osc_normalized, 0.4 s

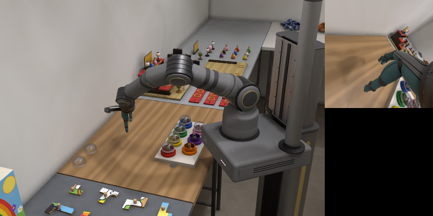R 419 -332 99, -1 0 -100, -31 -95 0, 77, tips 13 -5 104, 18 84 105, 3 84 105. Base. Camera 686 1103 936, -25 -85 -46, -95 30 -3

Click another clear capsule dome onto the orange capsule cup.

[0.602, -0.022, -0.006, -0.006, 0.001, 0.404, -0.91, 0.000, 0.000, 0.000, 0.000, 0.000, 0.000, 0.000, 0.000, 0.000, 0.000, 0.000, 0.000]
